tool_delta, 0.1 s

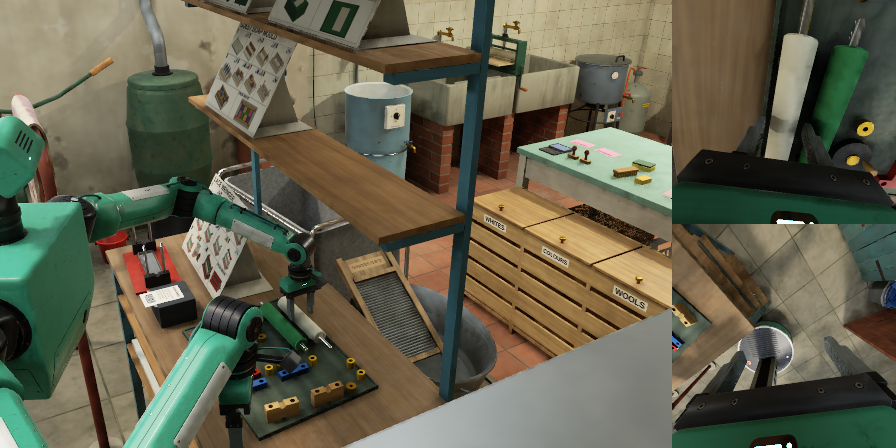R -158 771 810, 0 100 0, 5 0 -100, 110. L -101 1043 1551, -1 100 -1, -84 -2 -54, 51. Base. Camera 1957, 0 44 90, 100 0 0

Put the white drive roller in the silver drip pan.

R500500500500500500500 L500500516501500500500
